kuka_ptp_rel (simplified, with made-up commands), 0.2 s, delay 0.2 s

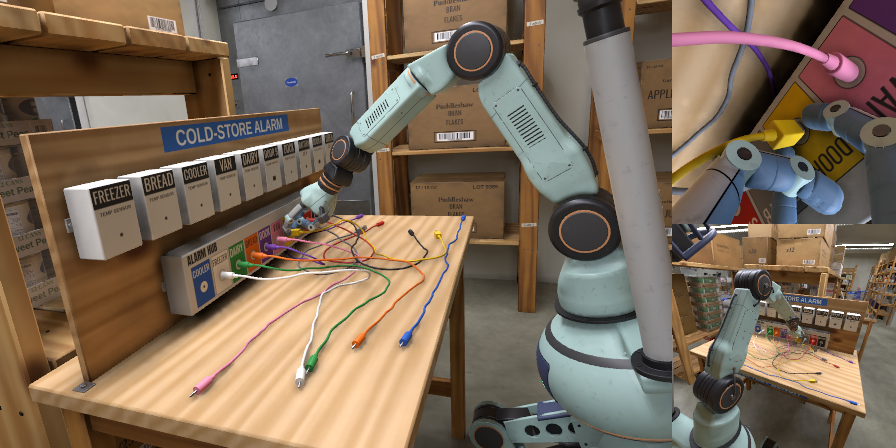R joints 9 12 104 35 13 -43, 615 -66 69, 65 1 -76, 76 6 65, 34, tips 0 28 102, 20 12 147, -20 11 147. Torso joints 81. Base. Camera 103 909 371, 37 -89 -26, -93 -36 -8

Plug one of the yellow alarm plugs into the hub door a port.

PTP_REL {A1 0.37, A2 -1.03, A3 1.16, A4 -1.95, A5 1.37, A6 3.42}
GRIP(33.5)
SET_thumb({thumb_x 0.0, thumb_y 1.1, thumb_z -0.5})
